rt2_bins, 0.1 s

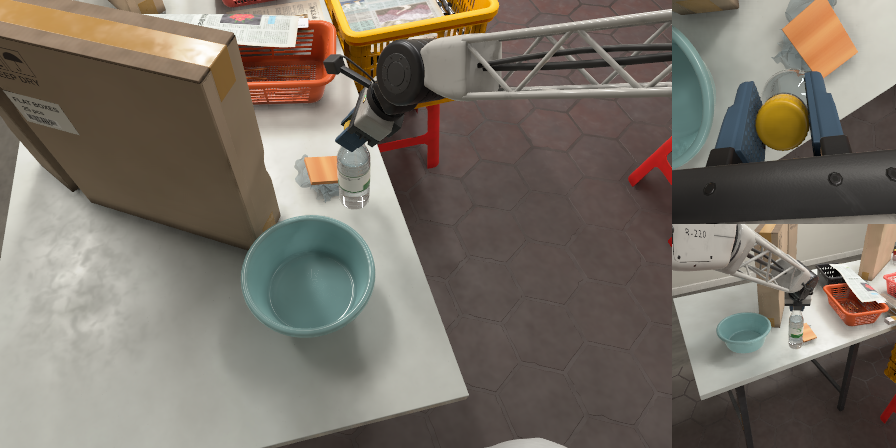R 1128 -155 950, 54 14 -83, 25 -97 0, 31. Camera 831 368 1597, 30 -45 -84, -87 -49 -4

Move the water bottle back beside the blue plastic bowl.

0 132 127 128 128 128 128 252
